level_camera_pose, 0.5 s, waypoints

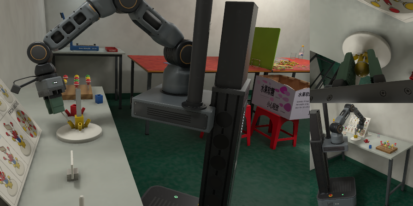R -317 294 817, 26 95 -15, -67 30 68, 25. Base. Camera 394, 1 30 95, 100 -5 0
R421573454526595485433530568025 B500500500

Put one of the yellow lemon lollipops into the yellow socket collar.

R422576455526595485433529568023
